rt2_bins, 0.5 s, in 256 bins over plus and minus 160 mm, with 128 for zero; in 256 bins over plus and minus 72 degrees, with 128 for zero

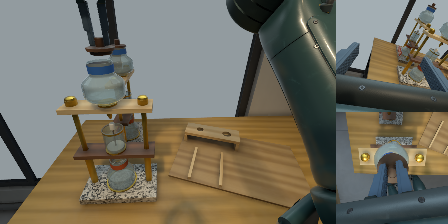R 498 -90 434, 19 -4 -98, -21 -98 0, 16. L 399 275 269, 84 -54 -7, -52 -84 16, 110. Base. Head -28 29. Camera 110 -42 462, 78 -41 -48, -47 -88 0

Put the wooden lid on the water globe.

0 127 132 125 128 128 128 254 128 128 128 128 128 128 0 128 128 128 128 128
